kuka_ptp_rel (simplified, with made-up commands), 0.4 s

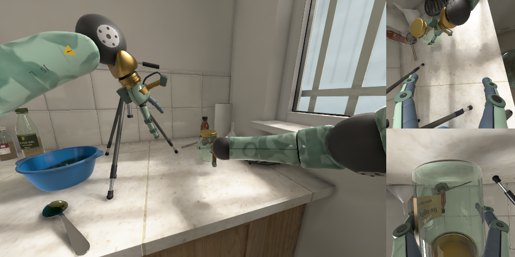R joints 50 38 -67 71 -16 -36 -2, 589 -235 963, 93 -12 -34, 12 99 0, 71, tips 0 -43 97, 0 39 97. L joints 62 17 -49 101 -122 89 -135, 441 -39 1108, 31 -47 -83, -88 19 -44, 83, tips 0 50 96, 0 -49 97. Torso joints 481. Camera 123 -28 1162, 93 -28 -23, -29 -96 0

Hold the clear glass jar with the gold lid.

R: PTP_REL {A1 -2.87, A2 2.87, A3 -3.07, A4 17.44, A5 -0.93, A6 -10.25, A7 -0.40}
R: GRIP(56.7)
R: SET_index({index_x 0.0, index_y -0.1, index_z -1.0})
L: PTP_REL {A1 5.19, A2 -4.28, A3 -5.23, A4 -9.34, A5 2.15, A6 4.91, A7 -7.40}
